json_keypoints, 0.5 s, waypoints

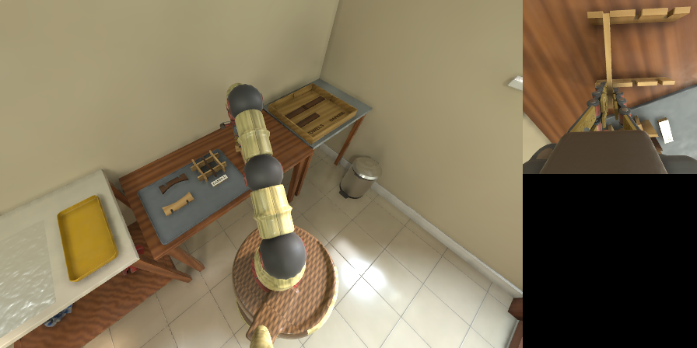R 596 -488 84, -1 0 -100, -79 62 1, 9. Base. Camera 17 127 965, 32 -47 -82, -83 -56 0
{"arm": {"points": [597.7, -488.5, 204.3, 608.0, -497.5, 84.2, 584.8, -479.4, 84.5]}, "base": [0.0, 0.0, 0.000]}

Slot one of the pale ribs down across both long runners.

{"arm": {"points": [594.1, -484.9, 182.4, 602.0, -492.2, 62.4, 586.1, -479.9, 62.3]}, "base": [-0.1, -0.1, 0.000]}
